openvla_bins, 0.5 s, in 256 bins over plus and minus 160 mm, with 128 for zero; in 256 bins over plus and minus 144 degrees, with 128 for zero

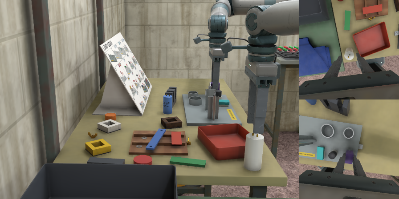R 277 -60 1538, 0 96 29, 4 -29 96, 28. L 271 62 926, 0 96 29, 5 -29 96, 60. Base. Camera 454, 0 -96 -29

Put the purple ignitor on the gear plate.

128 132 129 128 128 128 46 128 128 128 128 128 128 119 128 128 128
